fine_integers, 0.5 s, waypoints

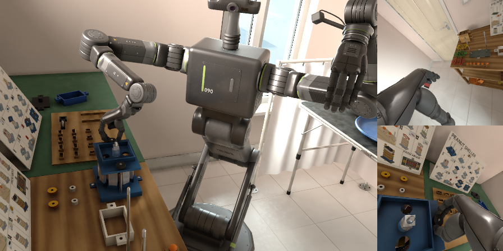R 402 -273 132, 0 -1 -100, 21 -98 1, 20, tips 14 28 124, 23 64 125, 6 63 125, -10 42 56, -22 41 51. L 420 397 477, 0 0 -100, -100 0 0, 96, tips 15 12 123, 21 -106 124, 4 -106 125, -13 -107 122, -28 -104 102. Base. Camera 1345 381 816, -82 -32 -47, -40 91 8
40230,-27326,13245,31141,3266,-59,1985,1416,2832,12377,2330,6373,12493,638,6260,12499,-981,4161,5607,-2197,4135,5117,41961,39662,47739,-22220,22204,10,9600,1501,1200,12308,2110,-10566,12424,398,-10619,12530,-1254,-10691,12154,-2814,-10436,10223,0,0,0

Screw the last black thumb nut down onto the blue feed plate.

40316,-27365,13266,31139,3277,-54,2779,1346,2357,12413,2369,6833,12518,579,6735,12536,-981,4161,5707,-2197,4035,5218,41995,39672,47711,-22224,22207,18,9600,1501,1200,12308,2110,-10566,12424,398,-10619,12530,-1254,-10691,12154,-2814,-10436,10223,-5,-10,2
